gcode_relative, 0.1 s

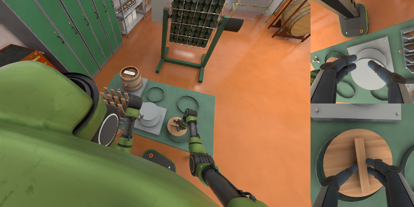R 466 9 72, 14 25 -96, 96 21 19, 16, tips 0 -17 145, 12 16 146, -12 16 146. L 301 306 265, -4 -21 -98, 19 96 -22, 26, tips 0 22 146, 12 -21 146, -12 -21 146. Base. Camera 92 34 1003, 44 25 -86, 50 -87 0

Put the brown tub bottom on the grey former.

T1 G91 G1 X8.4 Y12.7 Z21.8 A1.4 B-1.5 C-0.9 S0.6
T2 G91 G1 X0.0 Y0.0 Z0.0 A0.0 B0.0 C0.0 S26.4
